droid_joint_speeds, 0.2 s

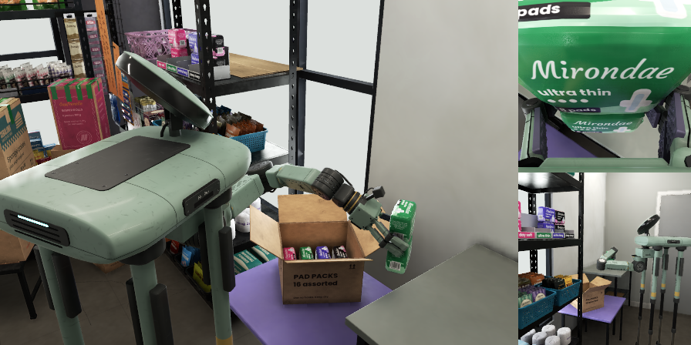R joints -4 90 69 129 115 59 -44, 411 -517 1022, 2 -87 -49, -100 -2 0, 87. Torso joints 599. Base. Camera -610 -643 1641, 81 44 -40, 47 -88 -2

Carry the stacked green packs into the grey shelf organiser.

[-0.54, 0.00, -0.46, 0.34, -0.75, 0.03, 0.42, 0.29, 0.000, 0.000, 0.000, 0.00]
